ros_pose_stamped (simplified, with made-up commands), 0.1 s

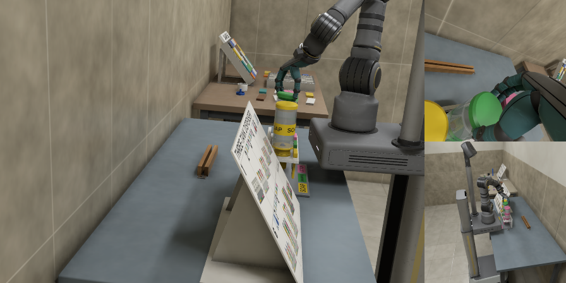R 277 106 256, 0 1 -100, 57 -82 0, 51, tips 13 8 104, 20 72 105, 5 72 105. Base. Camera 432 1563 539, 3 -96 -29, -100 -5 6
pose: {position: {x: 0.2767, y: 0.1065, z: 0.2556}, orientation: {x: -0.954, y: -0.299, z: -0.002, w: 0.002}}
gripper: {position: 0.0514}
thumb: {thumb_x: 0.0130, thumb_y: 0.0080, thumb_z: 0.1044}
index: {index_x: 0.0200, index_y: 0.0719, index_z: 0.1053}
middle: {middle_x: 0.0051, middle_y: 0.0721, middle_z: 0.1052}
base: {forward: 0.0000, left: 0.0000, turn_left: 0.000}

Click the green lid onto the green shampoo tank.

pose: {position: {x: 0.2772, y: 0.1077, z: 0.2544}, orientation: {x: -0.954, y: -0.299, z: -0.002, w: 0.002}}
gripper: {position: 0.0364}
thumb: {thumb_x: 0.0148, thumb_y: 0.0359, thumb_z: 0.0987}
index: {index_x: 0.0192, index_y: 0.0577, index_z: 0.1036}
middle: {middle_x: 0.0051, middle_y: 0.0570, middle_z: 0.1023}
base: {forward: 0.0001, left: 0.0001, turn_left: 0.000}
